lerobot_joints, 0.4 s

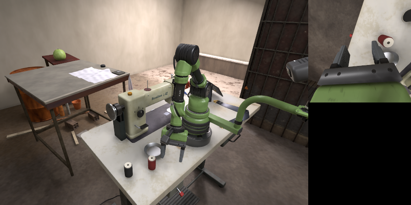R joints -12 39 138 152 20 -1, 264 78 96, 30 18 -94, 53 -85 0, 60. Camera 647 388 589, -60 -65 -47, -74 68 1
{"j1.pos": -12.2, "j2.pos": 38.6, "j3.pos": 138.0, "j4.pos": 152.0, "j5.pos": 19.9, "j6.pos": -1.4, "grip.pos": 64}

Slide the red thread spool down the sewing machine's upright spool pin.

{"j1.pos": -5.1, "j2.pos": 39.6, "j3.pos": 133.5, "j4.pos": 145.0, "j5.pos": 16.4, "j6.pos": 6.6, "grip.pos": 64}
